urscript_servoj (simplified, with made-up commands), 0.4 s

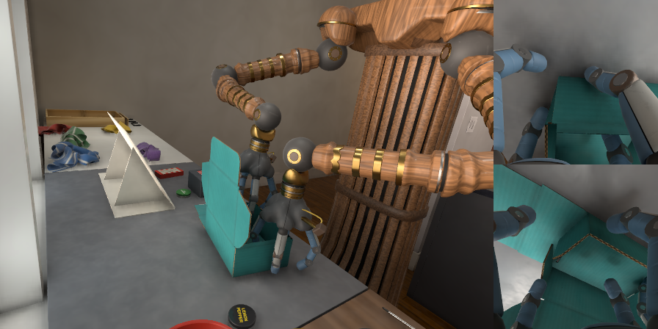R joints 35 73 -110 115 58 -82 21, 567 -67 942, 13 -5 -99, 42 91 1, 135, tips 0 -77 179, 64 1 179, 0 77 179, -79 0 179. L joints 48 63 -107 107 56 -82 -72, 594 147 884, 5 0 -100, 74 67 4, 71, tips 0 30 186, 60 -1 175, 8 -61 175, -40 -1 180. Torso joints 476. Base. Camera 1061 598 1323, -57 -77 -29, -82 56 11
right: servoj([0.6071, 1.2791, -1.9125, 1.9994, 1.0190, -1.4390, 0.3609])
right: rq_move(79)
right: set_thumb([0.000, -0.077, 0.179])
right: set_index([0.064, 0.001, 0.179])
right: set_middle([0.000, 0.077, 0.179])
right: set_ring([-0.079, 0.000, 0.179])
left: servoj([0.8324, 1.0912, -1.8689, 1.8723, 0.9691, -1.4329, -1.2604])
left: rq_move(162)
left: set_thumb([0.000, 0.030, 0.186])
left: set_index([0.060, -0.001, 0.175])
left: set_middle([0.008, -0.061, 0.175])
left: set_ring([-0.040, -0.001, 0.180])
set_torso([0.476])
set_base([0.000, 0.000, 0.0000])

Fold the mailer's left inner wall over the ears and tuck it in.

right: servoj([0.6010, 1.2726, -1.9201, 1.9937, 1.0003, -1.4416, 0.3765])
right: rq_move(78)
right: set_thumb([0.000, -0.078, 0.179])
right: set_index([0.060, 0.000, 0.179])
right: set_middle([0.000, 0.078, 0.179])
right: set_ring([-0.077, 0.000, 0.179])
left: servoj([0.8391, 1.1067, -1.8506, 1.9036, 0.9890, -1.4559, -1.2520])
left: rq_move(154)
left: set_thumb([0.000, 0.034, 0.185])
left: set_index([0.064, -0.001, 0.175])
left: set_middle([0.008, -0.064, 0.175])
left: set_ring([-0.044, -0.001, 0.180])
